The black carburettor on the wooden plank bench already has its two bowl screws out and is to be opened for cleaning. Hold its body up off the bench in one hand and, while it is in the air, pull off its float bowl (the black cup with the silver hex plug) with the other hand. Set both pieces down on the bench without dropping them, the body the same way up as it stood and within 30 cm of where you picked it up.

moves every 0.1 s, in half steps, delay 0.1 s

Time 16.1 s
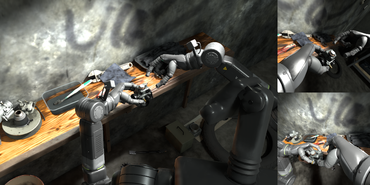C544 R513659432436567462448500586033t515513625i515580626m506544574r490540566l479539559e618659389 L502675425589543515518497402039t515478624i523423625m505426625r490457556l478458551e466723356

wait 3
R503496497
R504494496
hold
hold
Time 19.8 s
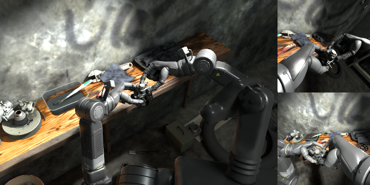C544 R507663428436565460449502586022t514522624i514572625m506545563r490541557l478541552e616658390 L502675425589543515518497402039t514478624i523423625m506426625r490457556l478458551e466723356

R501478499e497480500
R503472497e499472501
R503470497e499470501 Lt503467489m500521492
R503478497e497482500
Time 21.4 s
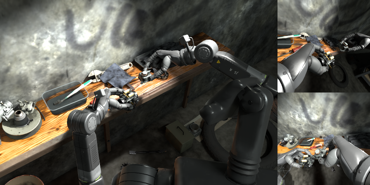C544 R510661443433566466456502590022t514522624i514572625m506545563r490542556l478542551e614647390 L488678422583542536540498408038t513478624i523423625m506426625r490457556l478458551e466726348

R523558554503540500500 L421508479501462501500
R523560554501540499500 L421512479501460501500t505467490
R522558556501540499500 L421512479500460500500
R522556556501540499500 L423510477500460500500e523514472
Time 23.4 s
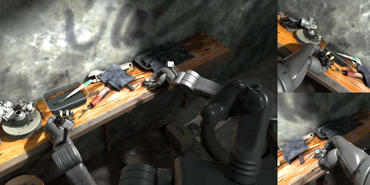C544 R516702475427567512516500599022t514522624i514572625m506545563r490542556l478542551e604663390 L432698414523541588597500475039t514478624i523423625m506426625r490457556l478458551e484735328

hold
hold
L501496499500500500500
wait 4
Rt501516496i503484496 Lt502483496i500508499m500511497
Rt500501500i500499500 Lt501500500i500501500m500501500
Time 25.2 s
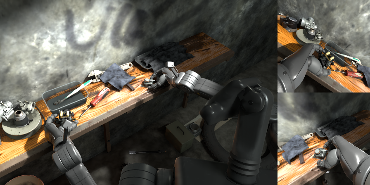C544 R516702475427567512516500599035t515512625i515581625m506544568r490541561l478540555e604663390 L432698414523541588597500475072t515497624i523409625m507411625r490459560l478460554e484735327

Rm500499504r500500502l500500502 Lt500497500r500500502l500500502
R508492497r500500502 L497496492t500498500i500501500r500500502
R520480494m500500501 L489490482
R534464490l501500501 L483482465r500500501l501500501
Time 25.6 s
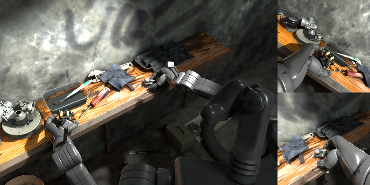C544 R516702475427567512516500599034t515513625i515581625m506543574r490540565l478540558e605663390 L431698413523541588597500475073t515498624i523409625m507409625r490459565l478460558e484735327

R545450484 L478474447
R550440476t500494500i500506500l500499501 L482460437
R550432464t500490500i500510500 L489444435l500501501
R545432460 L499434445
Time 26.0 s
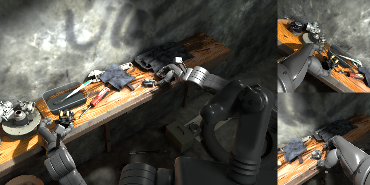C544 R524694472427567512516500599036t515512625i514582625m506544574r490540566l479539559e615658390 L428694405523541588597500475073t515498624i523409625m507409625r490459565l479460559e480734323

R537436460 L507432460
R530446465 L513438474
R524454471 L514444483
R519468480 L511460485
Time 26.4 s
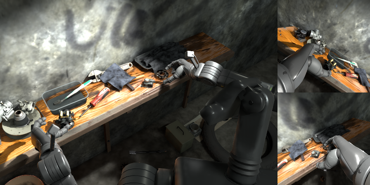C544 R531682465427567512516500599049t515503625i514590625m506544574r490540566l478539560e627651388 L428681396523541588597500475073t515498624i523409625m507409625r490459566l479461560e469731321

R508482488 L507478493500500500500
hold
R500496497
hold
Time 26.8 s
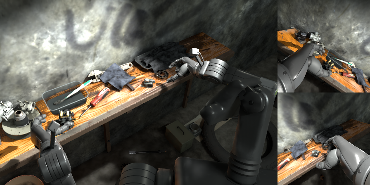C544 R533678463427567512516500599049t515503625i514590625m506544574r490540566l478539560e630649387 L430677395523542588597500475073t515498624i523409625m507409625r490459566l479461560e465729322

hold
hold
hold
hold
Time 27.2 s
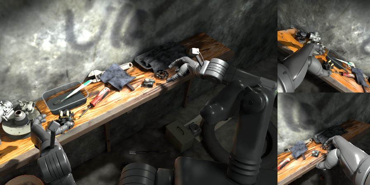C544 R533678463427567512516500599049t515503625i514590625m506544574r490540566l478539560e630648387 L430677395523542588597500475073t515498624i523409625m507409625r490459566l479461560e465729322

hold
hold
hold
hold
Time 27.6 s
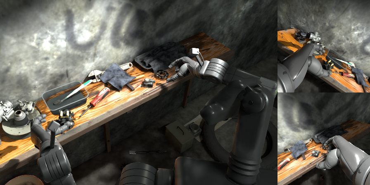C544 R533678463427567512516500599049t515503625i514590625m506544574r490540566l478539560e630648387 L430677395523542588597500475073t515498624i523409625m507409625r490459566l479461560e465729322

hold
hold
hold
hold
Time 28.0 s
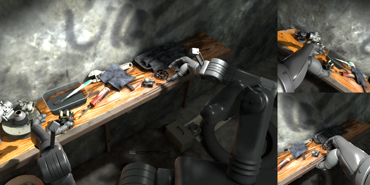C544 R533678463427567512516500599049t515503625i514590625m506544574r490540566l478539560e630648387 L430677395523542588597500475073t515498624i523409625m507409625r490459566l479461560e465729322

done
